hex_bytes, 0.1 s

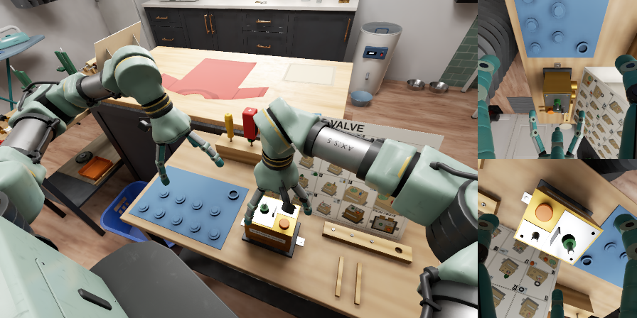R 47 481 313, -1 100 2, -93 -2 38, 142, tips 0 -83 146, 70 41 147, -71 41 147. L -151 413 398, 26 96 -11, -11 14 98, 142, tips 0 82 147, 71 -41 146, -71 -41 146. Base. Camera 651, -6 72 69, 100 8 0

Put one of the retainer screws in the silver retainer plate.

7CB75382580C7FD7A01ED8008397FB7CF7E480182D7E68008008008008008008002098007D18017CE81D80182D81A800800800800
